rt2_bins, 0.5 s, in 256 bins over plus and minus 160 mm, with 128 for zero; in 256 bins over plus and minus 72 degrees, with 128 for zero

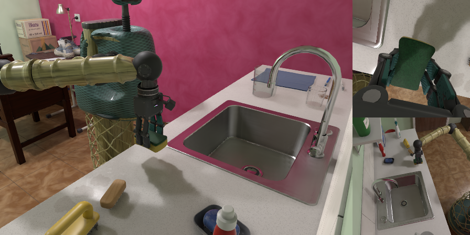R 630 -503 993, 0 0 -100, 0 -100 0, 53. Camera 1120 -1050 1429, -52 73 -45, 81 58 1

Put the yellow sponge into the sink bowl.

0 173 212 129 128 128 128 137
